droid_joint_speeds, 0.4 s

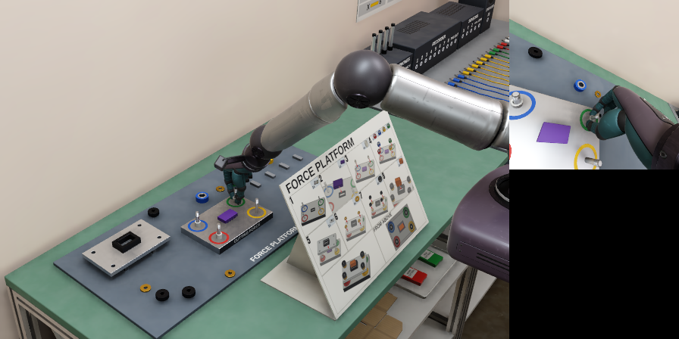R joints -35 70 -34 77 24 10 27, 692 107 42, 0 0 -100, 94 -34 0, 2, tips 15 35 124, 16 58 125, 7 45 63, -10 43 56, -22 42 51. Torso joints 775. Base. Camera -165 1119 951, 52 -67 -53, -78 -62 1

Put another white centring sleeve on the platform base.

[0.00, 0.00, 0.00, 0.00, 0.00, 0.00, 0.00, 0.95, -0.005, -0.044, 0.012, -0.006, 0.040, 0.012, 0.000, 0.000, 0.000, 0.000, 0.000, 0.000, 0.000, 0.000, 0.000, 0.000, 0.000, 0.000, 0.000]
